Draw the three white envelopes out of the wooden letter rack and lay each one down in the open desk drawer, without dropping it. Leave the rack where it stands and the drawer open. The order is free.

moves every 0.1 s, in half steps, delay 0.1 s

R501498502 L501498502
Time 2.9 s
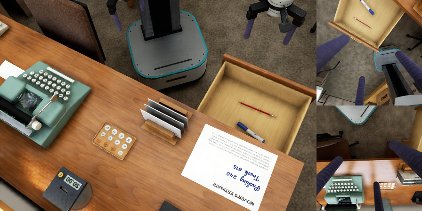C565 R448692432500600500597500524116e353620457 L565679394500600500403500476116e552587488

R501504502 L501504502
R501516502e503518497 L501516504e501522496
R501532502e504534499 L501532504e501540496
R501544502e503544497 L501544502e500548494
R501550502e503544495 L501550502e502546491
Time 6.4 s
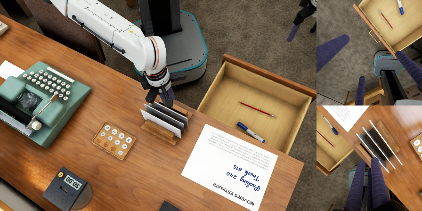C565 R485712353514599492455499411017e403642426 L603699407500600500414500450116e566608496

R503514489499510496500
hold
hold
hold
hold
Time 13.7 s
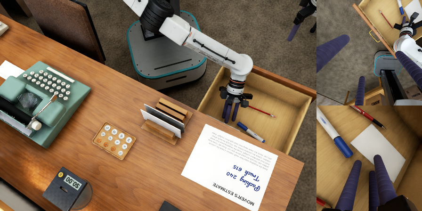C565 R546790364482576437461436434034e476695435 L603699408500600500414500450116e566607496

hold
hold
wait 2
R496496501
hold
hold
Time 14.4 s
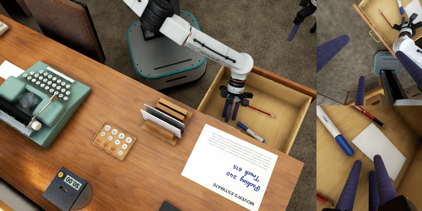C565 R546790364482575437461436434034e476695435 L603699408500600500414500450116e566607496

hold
R494476502503500497484
R493450504507500496500
R490424503510500493500
R487410506516500489500
R480400502518500489500
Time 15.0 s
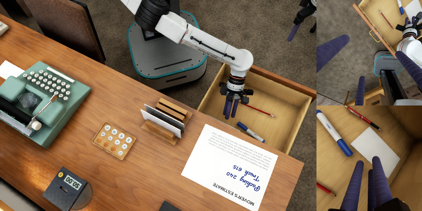C565 R545781364484579440459440431018e471686431 L603699408500600500414500450116e566607496

R475400501518500491500
R468404499518500491500
R461406495518500491500
R452410491518500489500
R445416489519500488500
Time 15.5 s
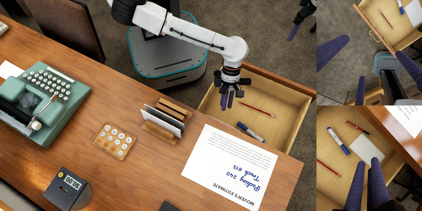C565 R538754364493588454454456423018e453667423 L603699408500600500414500450116e566608496

R437422485520500490500
R430428483518500491500
R425436480516500491500
R421442477516500491500
R416448474516500491500
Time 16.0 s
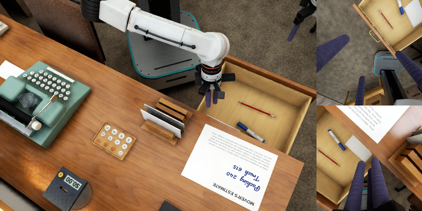C565 R520734359502595469451474417018e430657419 L603699408500600500414500450116e566608496

R413454473516500491500
R414456475514500492500
R413456473514500492500
R413460473514500492500
R418468476515500494500
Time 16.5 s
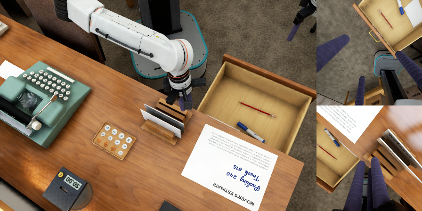C565 R497721351511598483449490414018e410654420 L603699408500600500414500450116e566608496

R439486482511500495500
R462502490505500496500
R482506497502500499500
hold
hold
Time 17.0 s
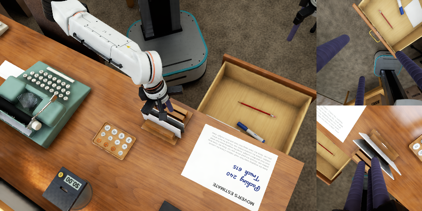C565 R483718346515598491449500414018e401655420 L603698408500600500414500450116e566608496

hold
hold
hold
R501500502
hold
hold
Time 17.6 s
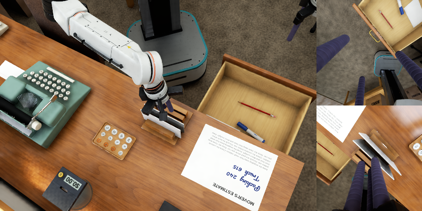C565 R483718346515598491449500414018e402655420 L603698408500600500414500450116e566608496

hold
R499516502
R498536501
R498550501
R498552501
R496544501
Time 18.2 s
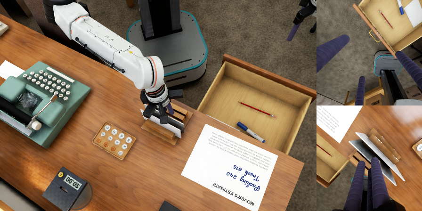C565 R483726346515598491449500414018e401659419 L603699408500600500414500450116e566608496

R498526501500500500500
R499512502
hold
hold
R501496502500500500482
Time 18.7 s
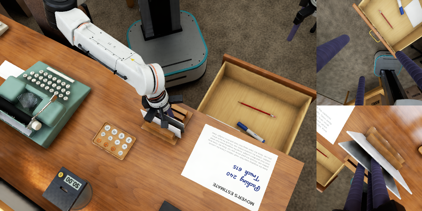C565 R483733346515599491449500414018e401662418 L603699408500600500414500450116e566607496

hold
hold
hold
R499496502
R499480502
R498460501
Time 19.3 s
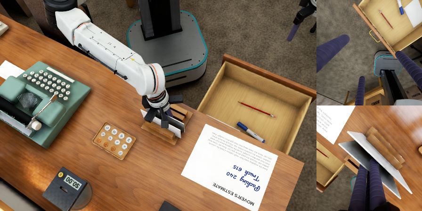C565 R483733346515599491449500414009e401662418 L603699408500600500414500450116e566608496

R499438502
R499428502
R499438502
R499458502
R499480502
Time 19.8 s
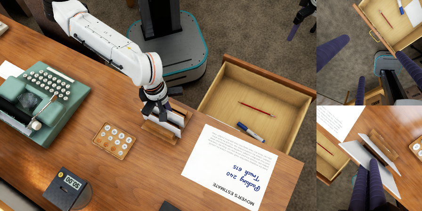C565 R483718346515599491449500414009e402655420 L603698408500600500414500450116e566607496

hold
hold
hold
R521498507496500501500
R546498514493500504500
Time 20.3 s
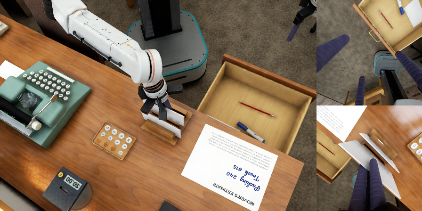C565 R483715346515599491449500414009e403654421 L603699408500600500414500450116e566608496

R571498521490500507500
R586496525486500508500
R595498527484500509500
R595500527484500509500
R593504527484500509500
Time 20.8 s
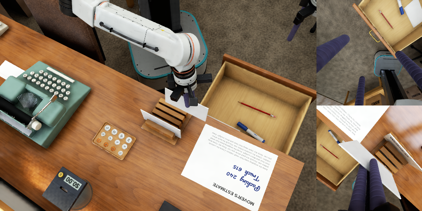C565 R506715352507598480450486415009e417651420 L603699408500600500414500450116e566608496

R593508527484500509500
R592516523482500509500
R588528523480500510500
R578546519478500510500
R568560514478500510500
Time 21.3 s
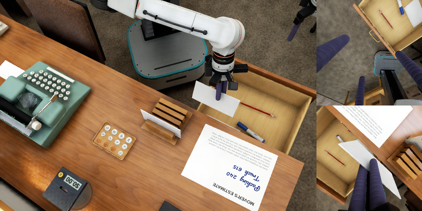C565 R531721359498593464452467419009e442651424 L603699408500600500414500450116e566607496

R552574508478500510500
R536586502480500510500
R517594495482500509500
R502598493484500509500
R495598489484500509500
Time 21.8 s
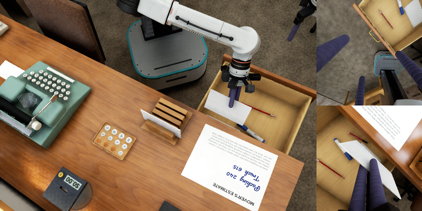C565 R543745359488584447456448427009e461662428 L603699408500600500414500450116e566607496

R490598488484500509500
R485594485488500508500
R485588484489498505500
R482578480492500502500
R482568480496500501500
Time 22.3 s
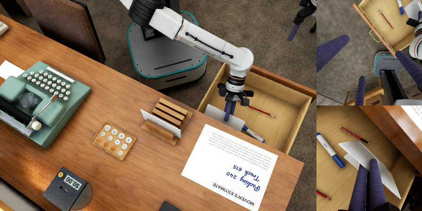C565 R541771355483576438460437433009e468679429 L603699408500600500414500450116e566607496

R484554482
R488538487498500501525
R492518494
hold
hold
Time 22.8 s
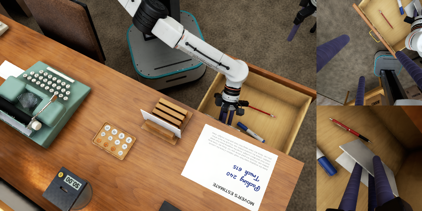C565 R538782351482575437461435435033e470690430 L603699408500600500414500450116e566607496

R499498502
R507506517
R515514531
R519522538
R519526538
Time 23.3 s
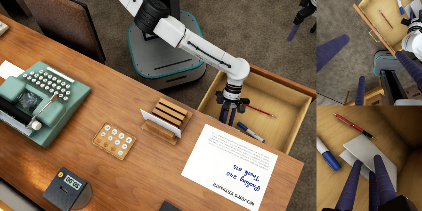C565 R541785355482575437461435435034e471691431 L603699408500600500414500450116e566607496

R523520543
R523510543
R515502529
R503498510
hold
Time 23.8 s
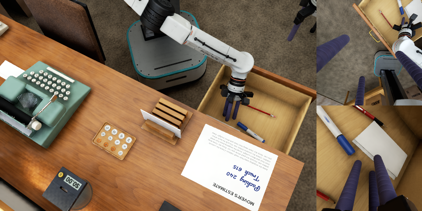C565 R546789365482575436461435435034e476694435 L603699408500600500414500450116e566607496

hold
hold
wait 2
R496496501
hold
hold
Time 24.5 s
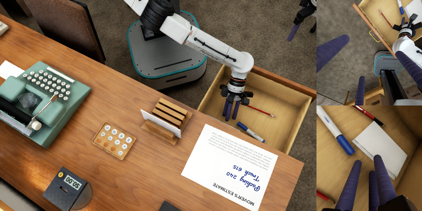C565 R546789364482575437461435435034e476694435 L603699408500600500414500450116e566607496

hold
R497474503503500497490
R493448504509500495500
R486422502512500492500
R484408503516500489500
R477398500518500489500
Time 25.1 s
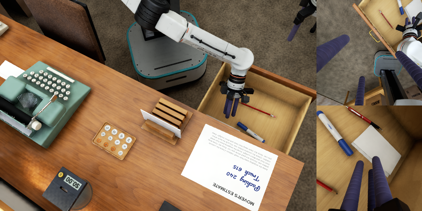C565 R545779365485579441459440431024e471684431 L603699408500600500414500450116e566607496

R472400498520500490500
R465402493520500490500
R455406490519500488500
R446412486519500488500
R439418482518500491500
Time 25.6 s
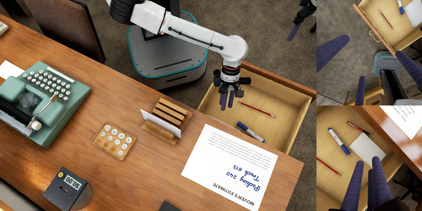C565 R537752363494589455454457422024e452665423 L603699408500600500414500450116e566608496

R431424478518500491500
R426430474518500491500
R419440471518500491500
R416448470516502491500
R413452467514502492500
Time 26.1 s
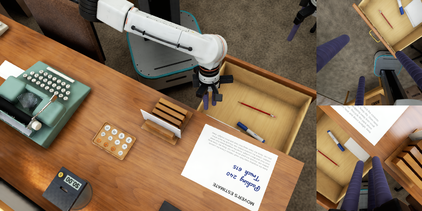C565 R518733356503595470451475417024e429656419 L603699408500600500414500450116e566608496

R411456467514500492500
R411458465514500492500
R411460465514500492500
R413462467512500492500
R418468469513500494500
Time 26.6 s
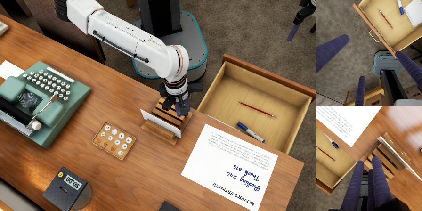C565 R494721346511598483449491414024e410655419 L603699408500600500414500450116e566608496

R438486478511500495500
R461504486505500496500
R480508495502500499500
hold
hold
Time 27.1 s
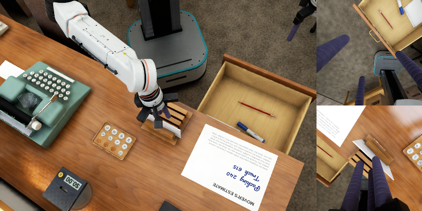C565 R480718340515598491449500414024e404656420 L603699408500600500414500450116e566608496

hold
hold
hold
R501500502
hold
hold
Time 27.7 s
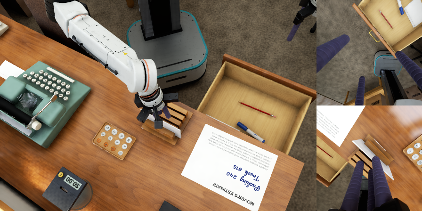C565 R480718341515599491449500414024e404656420 L603698408500600500414500450116e566608496

hold
R499516502
R498536501
R498550501
R498552501
R499542502
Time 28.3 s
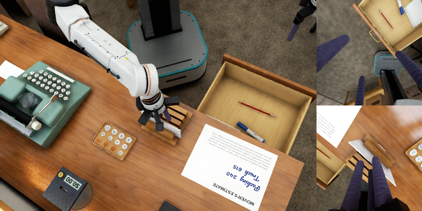C565 R480726340515599491449500414024e403659419 L603699408500600500414500450116e566608496

R499526502
R499512502
hold
R499498502
R499498502500500500476
hold
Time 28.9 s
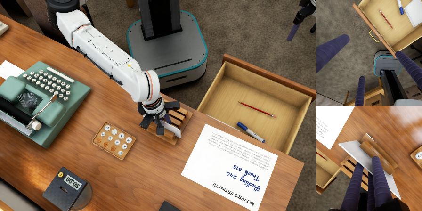C565 R480733340515599491449500414024e402663418 L603698408500600500414500450116e566607496

hold
hold
hold
hold
R499494502
R499478502
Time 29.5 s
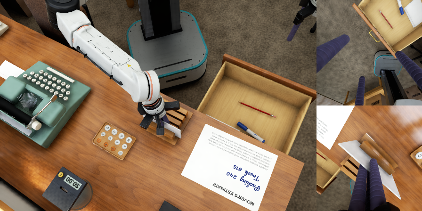C565 R480733340515599491449500414009e403663418 L603699408500600500414500450116e566608496

R499460502
R501438502
R501428502
R499438502
R499460502
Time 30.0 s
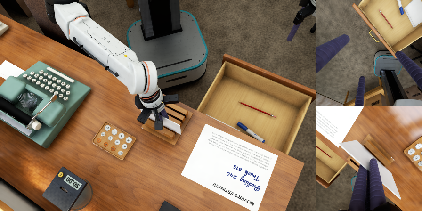C565 R480719340515598491449500414009e404657419 L603698408500600500414500450116e566607496

R499480502
hold
hold
R521498508496500501500
R547498518493500504500
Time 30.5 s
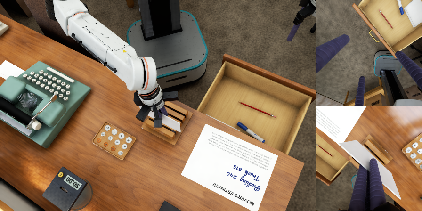C565 R480715340515599491449500414009e404655420 L603699408500600500414500450116e566608496

R570496528490500507500
R589496533488500508500
R595498535486500508500
R598500536486500508500
R597500534483500507500
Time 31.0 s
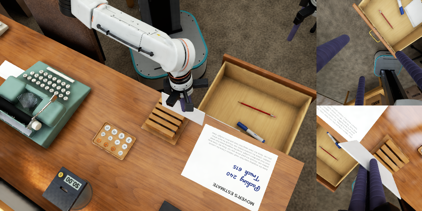C565 R503715348508598480449487415009e417651420 L603699408500600500414500450116e566607496

R595504533483500507500
R592514532484500509500
R590524530482500511500
R585538528481500512500
R578552523478500510500
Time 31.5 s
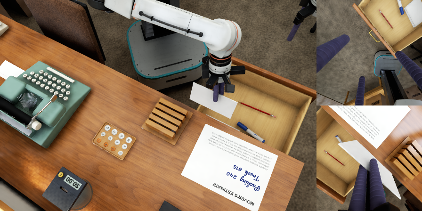C565 R529720357498594465451469418009e440650424 L603699408500600500414500450116e566607496

R561570516478500510500
R545582510480500510500
R525592501480500510500
R509598495482500509500
R498602492484498509500
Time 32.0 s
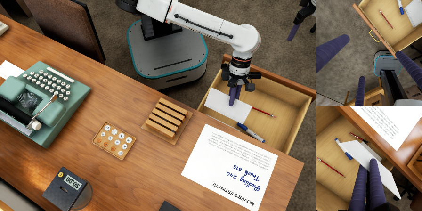C565 R543742360489585448456449426009e460661428 L603699408500600500414500450116e566607496

R490602488484498509500
R487598485486500508500
R485592485489500505500
R482582482493500504500
R481572478494500502500
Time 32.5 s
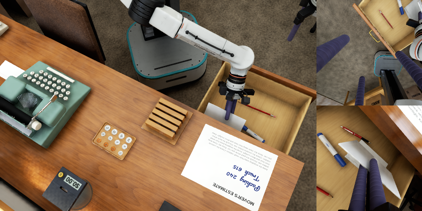C565 R541770356483577438460437433009e468678429 L603699408500600500414500450116e566607496

R484556480496500501500
R485540485498500501525
R492518494
R496502499
R496498501
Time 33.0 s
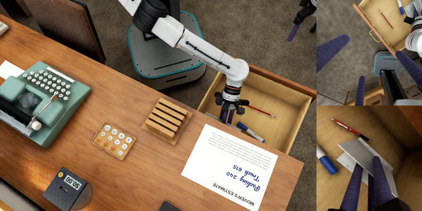C565 R539781352482575437461436435033e470689430 L603699408500600500414500450116e566607496

R499500502
R507506517
R516514533
R519522538
R519526538
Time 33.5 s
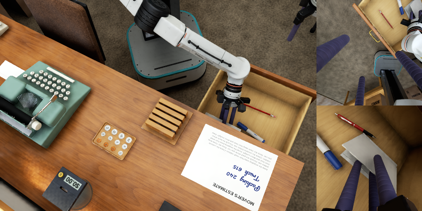C565 R541784356482575437461436434034e472690431 L603699408500600500414500450116e566607496

R522520541
R523510543
R515502531e509516510
R503498512
hold
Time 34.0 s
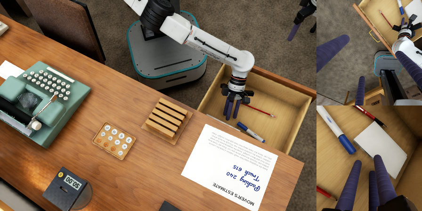C565 R547788366482575437461436435034e476694435 L603698408500600500414500450116e566607496

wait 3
R498496501
hold
R498496501
hold
hold
R497472503506500498500
R497446505513500496500
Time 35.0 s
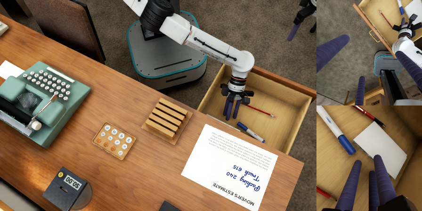C565 R547788365482575437461436434034e476694435 L603699408500600500414500450116e566607496

R499420504521500494500
R500404506525500493500
R498392507527500492500
R498392509529500492540
R500392508529500492540
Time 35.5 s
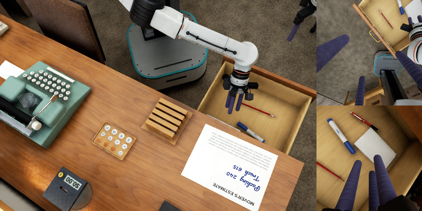C565 R547766366486587452458451424034e468678429 L603699408500600500414500450116e566607496

R500398506527500492540
R500420506521500494540
R497446505513500496540
R497472505508500498540
R497490503504500499524
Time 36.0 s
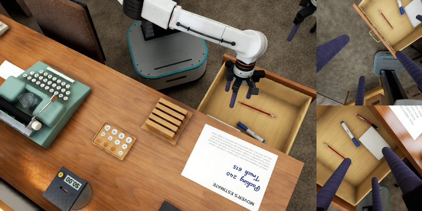C565 R547743368492596471456471415091e464668428 L603699408500600500414500450116e566607496

hold
R498500501
hold
hold
hold
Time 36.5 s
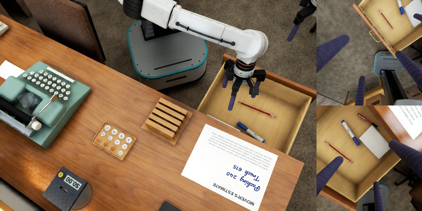C565 R547742368492596473456473415115e464668428 L603699408500600500414500450116e566607496

hold
hold
hold
R497498503
hold
